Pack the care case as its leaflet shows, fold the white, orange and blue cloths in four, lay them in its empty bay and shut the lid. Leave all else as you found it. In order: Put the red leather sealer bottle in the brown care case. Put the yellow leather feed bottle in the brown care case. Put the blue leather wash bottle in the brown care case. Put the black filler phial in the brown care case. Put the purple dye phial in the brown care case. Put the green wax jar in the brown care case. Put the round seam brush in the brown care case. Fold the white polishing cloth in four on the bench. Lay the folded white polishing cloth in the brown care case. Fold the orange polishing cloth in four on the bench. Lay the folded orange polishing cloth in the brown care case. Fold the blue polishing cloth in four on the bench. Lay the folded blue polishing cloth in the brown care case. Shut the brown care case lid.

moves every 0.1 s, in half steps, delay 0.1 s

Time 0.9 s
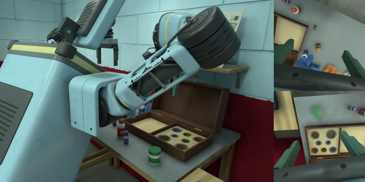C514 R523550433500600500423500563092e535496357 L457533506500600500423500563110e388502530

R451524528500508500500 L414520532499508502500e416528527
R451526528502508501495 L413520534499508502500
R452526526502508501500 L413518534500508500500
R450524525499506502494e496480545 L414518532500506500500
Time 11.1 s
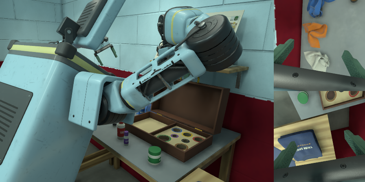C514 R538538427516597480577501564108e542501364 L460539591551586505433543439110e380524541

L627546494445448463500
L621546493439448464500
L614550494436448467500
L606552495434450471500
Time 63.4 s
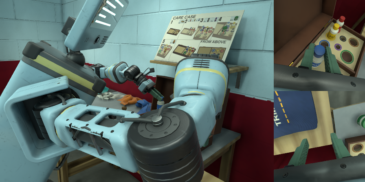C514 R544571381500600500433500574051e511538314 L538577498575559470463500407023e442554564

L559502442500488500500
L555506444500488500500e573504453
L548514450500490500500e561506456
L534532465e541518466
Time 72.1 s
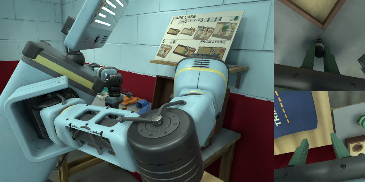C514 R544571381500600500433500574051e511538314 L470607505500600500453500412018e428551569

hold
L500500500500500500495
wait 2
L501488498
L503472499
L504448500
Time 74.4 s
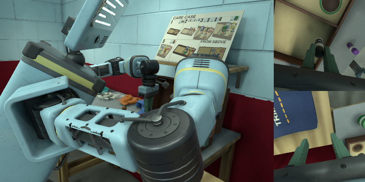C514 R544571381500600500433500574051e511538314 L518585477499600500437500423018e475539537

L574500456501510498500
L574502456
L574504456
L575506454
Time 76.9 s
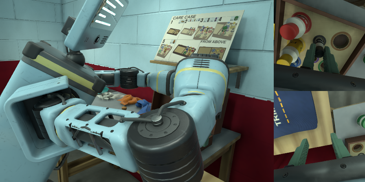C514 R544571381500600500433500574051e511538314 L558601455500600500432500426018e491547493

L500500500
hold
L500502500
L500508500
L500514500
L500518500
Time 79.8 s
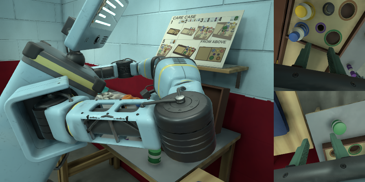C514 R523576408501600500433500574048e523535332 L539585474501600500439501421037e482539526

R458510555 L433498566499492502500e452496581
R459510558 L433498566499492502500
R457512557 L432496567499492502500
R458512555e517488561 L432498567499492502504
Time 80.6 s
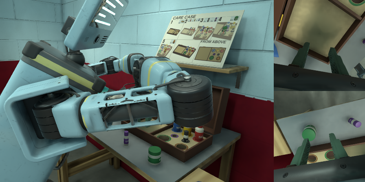C514 R505582433500600499433500574045e531532360 L510583502500600500448500414044e455540556

R465516559 L436498565500492500500
R464516558e501496573 L437500567500492500500e418500547
R464514558e497496572 L440510569
R463514560e494498573 L448520573499498502503
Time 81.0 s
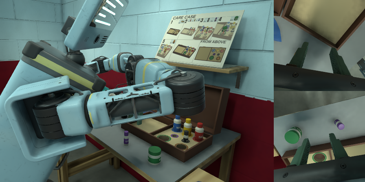C514 R497585446500600499433501574045e531531376 L496583517501600500453500412049e437541566

R467518555 L454530573501498503500
R471524551 L458534575
R478536536 L461536572
R488544521 L463534569
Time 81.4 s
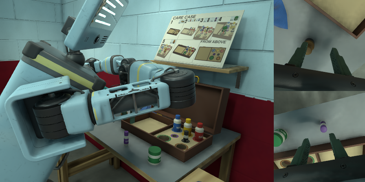C514 R491590456500600500433500574045e529533389 L486590532500600500454500411052e420545571

R494540508 L471526551
R499526502 L483514532500500500503
R501514498 L493506514
hold
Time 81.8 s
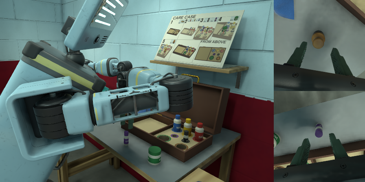C514 R490597457500600500433500574045e530537391 L482594540500600499454499411055e412547572

R500500500
hold
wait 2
R498518499500500500497
R498538499
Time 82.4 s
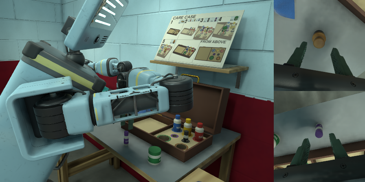C514 R490597457500600500433500574045e530538391 L482594540500600500454499411055e412547572

R496548498500500500496
R496544498
R498526499
R500510500
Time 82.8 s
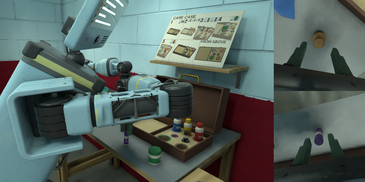C514 R489606457500600500433500574038e530543391 L482594540500600500454499411055e412547572

hold
hold
R500500500500500500495
hold
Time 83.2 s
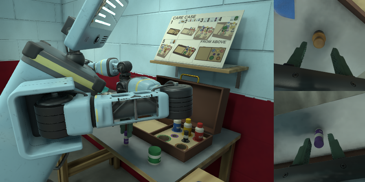C514 R489607457500600500433500574038e530543391 L482594540500600500454500411055e412547572

R500500500500500500495
hold
R500500500500500500495
hold
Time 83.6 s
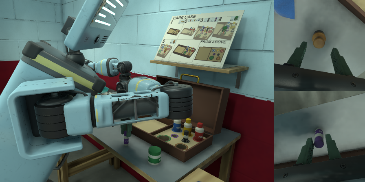C514 R489607457500600500433500574024e530543391 L482594540500600500454500411055e412547572

R500500500500500500495
hold
R500500500500500500495
hold
R500500500500500500495
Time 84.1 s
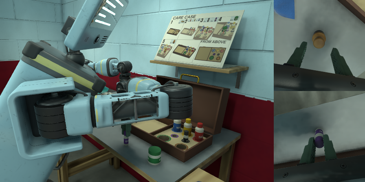C514 R489607457500600500433500574019e530543391 L482594540500600500454499411055e412547572

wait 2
R500488500e498484499
R501472498
R503450499
R504434500
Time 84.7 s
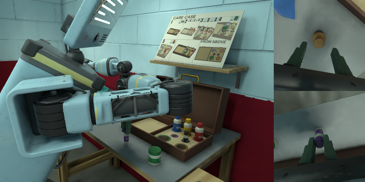C514 R490601457500600500433500574019e530539391 L482594540500600500454499411055e412546572

R512426503
R520434505
R543456507
R566478511
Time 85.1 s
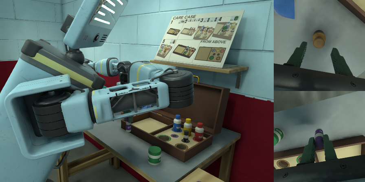C514 R495588458500600500433500574019e529533388 L482594540500600500454499411055e412546572

R578492513
R583498513
R584500514
R584500514
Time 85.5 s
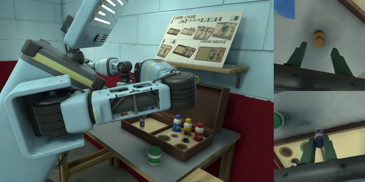C514 R512587461500600500433500574019e530534386 L482594540500600500454500411055e412546572

R584500514e501500498
R583498515
R585498516
R583500515
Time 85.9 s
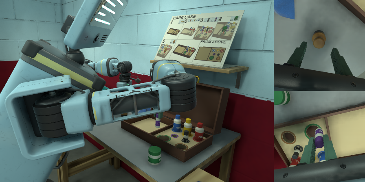C514 R531586464500600499433500574019e530535387 L482594540500600500454500411055e412546572

R578506513
R570514511
R551536509
R532554507
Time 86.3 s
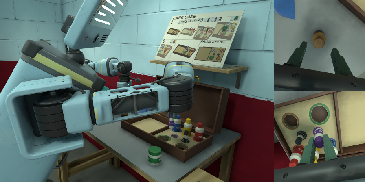C514 R545590467500600499433500574019e529538391 L482594540500600500454500411055e412546572

R518550504
R507534503
R501516503
hold
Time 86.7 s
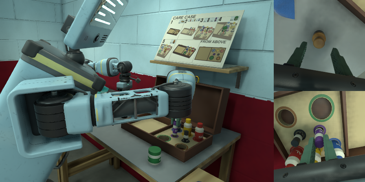C514 R548598467500600499433501574019e530542392 L482594540500600500454500411055e412546572

R500500500
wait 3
R499502502
R501508503
R502512501
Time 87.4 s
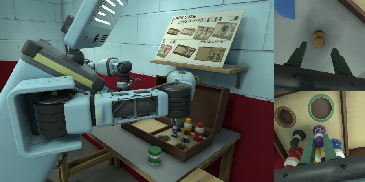C514 R548599468500600499433501574019e529543393 L482594540500600500454499411055e412546572

R500512500
R500510500
R500508500
R500504500
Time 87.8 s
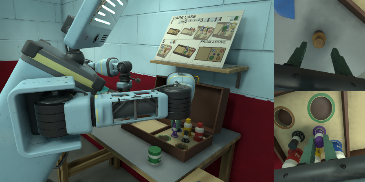C514 R548601468500600499433501574019e529544393 L482594540500600500454499411055e412546572

R500502500
hold
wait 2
R500506500
R500514500
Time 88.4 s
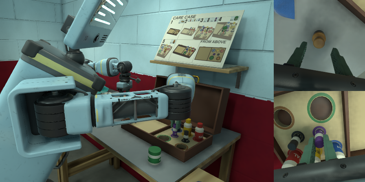C514 R548602468500600499433501574019e530544393 L482594540500600500454499411055e412546572

R500518500
R500516500
R500510500
hold
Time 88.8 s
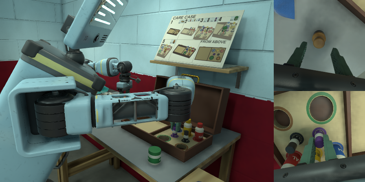C514 R548604468500600500433501574019e530546393 L482594540500600500454500411055e412546572

hold
R500506500502500501511
hold
R500504500500500500500
hold
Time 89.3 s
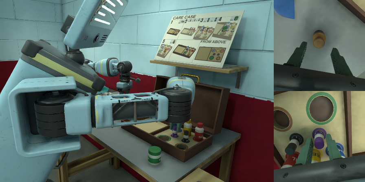C514 R548605468500600500433500574030e530546392 L482594540500600500454499411055e412546572

hold
hold
R500488500
R500474500
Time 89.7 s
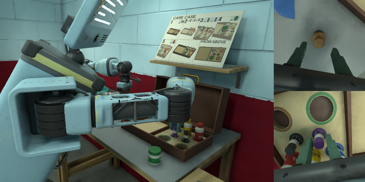C514 R548605468500600500433500574030e530546392 L482594540500600500454499411055e412546572

R498452499
R494440493500500500507
R483446474
R472464456500500500516
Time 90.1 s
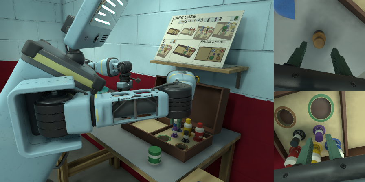C514 R547594467500600500433500574036e530540389 L482594540500600500454499411055e412546572

R462484440e511484434
R454496434499500502509e508486426
R452500428
R452496428500500500509
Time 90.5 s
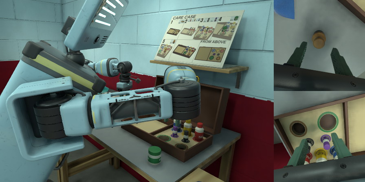C514 R538591453500600500433500574056e532537374 L482594540500600500454499411055e412547572

R452500428
R452500428499500502510
R453504431
R456510435499500502503
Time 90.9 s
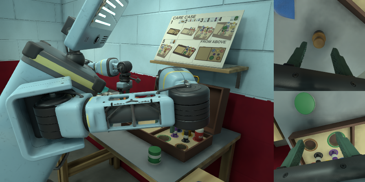C514 R528591438500600500433500574075e532538359 L482594540500600500454499411055e412547572

R460526444
R467540453
R475538468
R486526482
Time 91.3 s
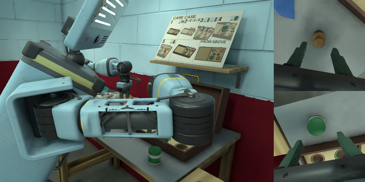C514 R520597426500600500433500574078e530542349 L482594540500600500454499411055e412547572

R494512493
hold
hold
R502506501
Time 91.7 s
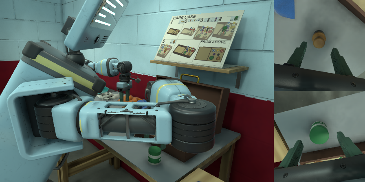C514 R519599425500600500433500574078e530543348 L482594540500600500454499411055e412547572

R502514501498500499496e501496503
R502524501e502504501
R502532501500500500497e501512503
R500538500e502520501
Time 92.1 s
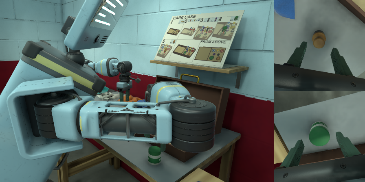C514 R519604425500600499433500574071e530544349 L482594540500600500454499411055e412547572

R502534501
R500528500
R502516501
R500508500
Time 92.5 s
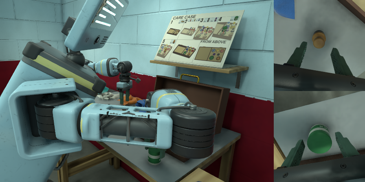C514 R520610425500600500433500574071e530547349 L482594540500600500454500411055e412547572

R500502500
hold
hold
R500500500500500500495
hold
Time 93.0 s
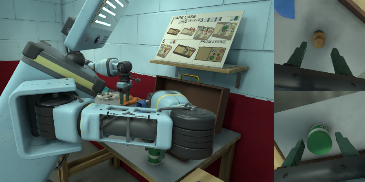C514 R520610425500600500433500574068e530547349 L482594540500600500454500411055e412547572

R500500500500500500495
R500500500500500500495
R500500500500500500495
R500500500500500500495
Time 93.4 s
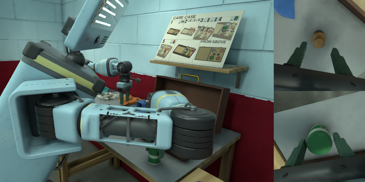C514 R520610425500600500433500574058e530547349 L482594540500600500454499411055e412547572

R500500500500500500495
R500500500500500500495
R500500500500500500495
R500500500500500500495
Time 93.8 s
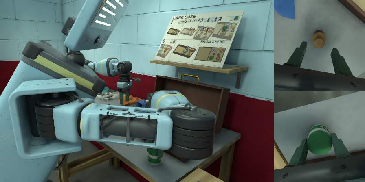C514 R520610425500600500433500574050e530547349 L482594540500600500454499411055e412547572

hold
R500500500500500500495
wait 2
R500488500
R499474502
R501450503
R502432505
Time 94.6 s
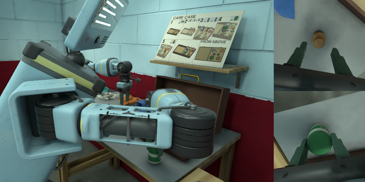C514 R520607425500600500433500574050e530545349 L482594540500600500454499411055e412547572

R504426511
R506434520
R514456540e506472538
R524480560e509482555
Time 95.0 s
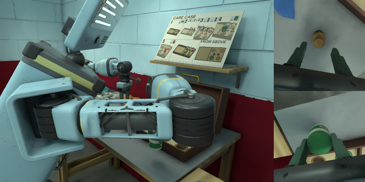C514 R521592429500600500433500574050e531538353 L482594540500600500454500411055e412547572

R529494574
R532500577
R532500577
R532500577
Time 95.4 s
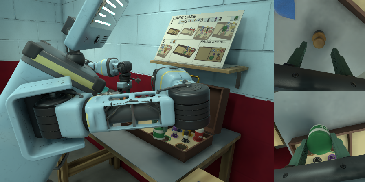C514 R527591444499600499433500574050e532537369 L482594540500600500454500411055e412547572

R531502575
R528510567
R521532545
R511552523
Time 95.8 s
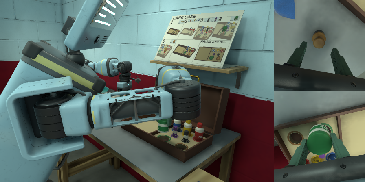C514 R533593459500600499433500574050e531540383 L482594540500600500454500411055e412547572

R504548506
R500532500
R500516500
hold
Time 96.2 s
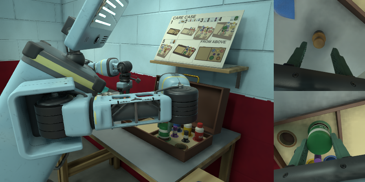C514 R534602461500600500433500574050e532544384 L482594540500600500454500411055e412547572

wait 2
R500500500
R500502500
R501506503
R499510502
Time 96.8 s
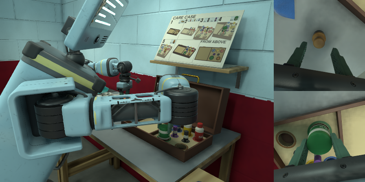C514 R534602461500600500433500574050e532544384 L482594540500600500454499411055e412547572

R500512500
R500510500
R500506500
R500504500
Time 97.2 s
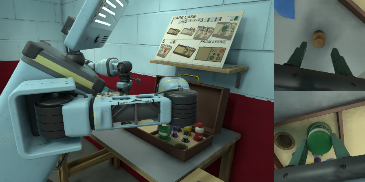C514 R534605461500600500433500574050e532545384 L482594540500600500454499411055e412547572

hold
hold
hold
R500506500
R500514500
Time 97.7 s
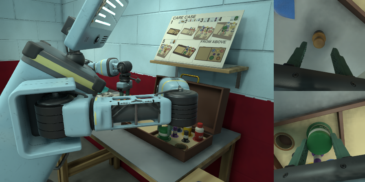C514 R534605461500600500433500574050e532546384 L482594540500600500454499411055e412547572

R500518500e500502500
R500516500
R500508500
hold
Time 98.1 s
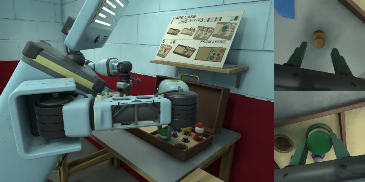C514 R534608461500600500433500574050e532546384 L482594540500600500454500411055e412547572

hold
R500508500500500500510
hold
hold
hold
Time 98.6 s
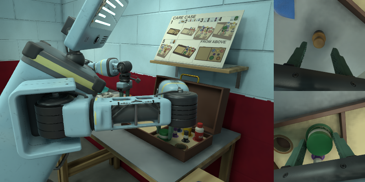C514 R534609461500600499433500574060e532547384 L482594540500600500454499411055e412547572

hold
hold
R500486500 L500502500
R500470500 L500504500
R500444500 L500508500
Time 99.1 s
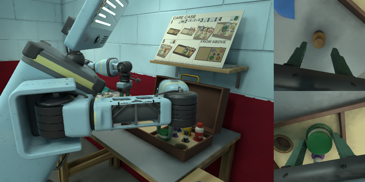C514 R534606461500600500433500574060e532545384 L482595540500600500454499411055e412547572

R499426497 L500510500
R501424485 L498512499
R505438467 L497512501
R509458440 L500512500
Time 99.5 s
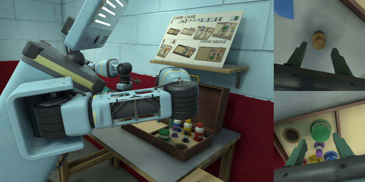C514 R534591458500600500433500574060e532538381 L482597540500600500454499411055e412548572

R510474418 L500510500501500498497
R513484409e501492410 L500510500
R511486408e494490411 L500512500
R510488409 L500512500
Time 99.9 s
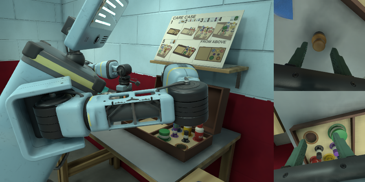C514 R537586439500600500433500574060e532536362 L482599540500600500454500411052e411549572

R512488410 L500512500
R513484409500500500500 L500512500
R511484408 L500512500
R512486410e472500420 L498512499
